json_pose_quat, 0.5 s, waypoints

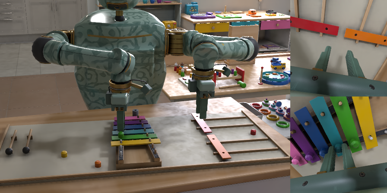R 567 0 930, 0 0 -100, 100 -10 0, 17. L 535 263 958, 0 0 -100, 100 7 0, 36. Base. Camera 1719 7 1456, -94 6 -35, 6 100 0
{"right": {"position": [0.567, 0.000, 0.930], "rotation": [0.002, 0.741, 0.672, 0.000], "gripper": 0.017}, "left": {"position": [0.535, 0.263, 0.958], "rotation": [0.001, -0.681, -0.732, 0.001], "gripper": 0.036}, "base": [0.000, 0.000, 0.000]}

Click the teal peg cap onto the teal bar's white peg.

{"right": {"position": [0.567, 0.000, 0.913], "gripper": 0.000}, "left": {"position": [0.535, 0.263, 0.957]}}
